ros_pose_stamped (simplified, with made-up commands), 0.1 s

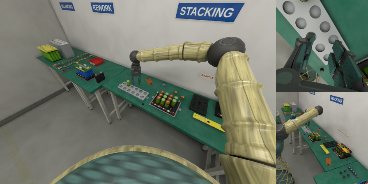R 774 138 128, 0 -1 -100, 24 -97 1, 39. Camera 131 13 644, 70 12 -70, 17 -99 0
pose: {position: {x: 0.7739, y: 0.1376, z: 0.1284}, orientation: {x: 0.993, y: 0.119, z: -0.002, w: 0.006}}
gripper: {position: 0.0394}

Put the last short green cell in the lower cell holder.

pose: {position: {x: 0.8005, y: 0.1849, z: 0.1269}, orientation: {x: 0.993, y: 0.118, z: 0.002, w: 0.002}}
